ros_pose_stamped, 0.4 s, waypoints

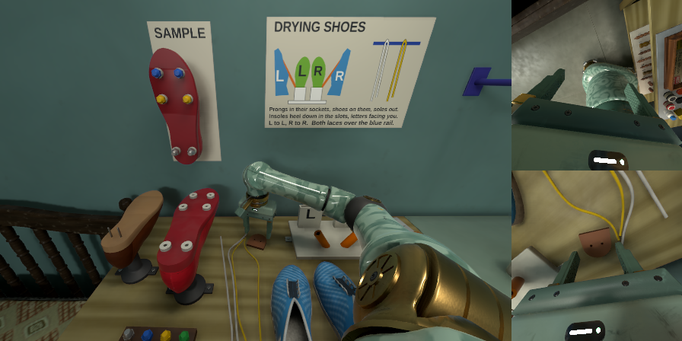R 465 -492 806, -1 -1 -100, 97 26 -1, 66. L 313 177 724, 0 0 -100, 0 -100 0, 110. Base. Head -55 25. Camera 182 -75 1268, 52 -74 -42, -82 -57 0
right_pose: {position: {x: 0.4651, y: -0.4920, z: 0.8060}, orientation: {x: -0.608, y: -0.794, z: 0.006, w: 0.001}}
right_gripper: {position: 0.0660}
left_pose: {position: {x: 0.3135, y: 0.1772, z: 0.7239}, orientation: {x: 1.000, y: 0.000, z: -0.001, w: 0.001}}
left_gripper: {position: 0.1100}
base: {forward: 0.0000, left: 0.0000, turn_left: 0.000}
head: {pan: -0.959, tilt: 0.437}

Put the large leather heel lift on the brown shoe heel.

right_pose: {position: {x: 0.4628, y: -0.4904, z: 0.7758}, orientation: {x: -0.608, y: -0.794, z: 0.006, w: 0.001}}
left_pose: {position: {x: 0.3134, y: 0.1771, z: 0.7240}, orientation: {x: 1.000, y: 0.000, z: -0.001, w: 0.001}}
base: {forward: 0.0000, left: 0.0001, turn_left: 0.000}
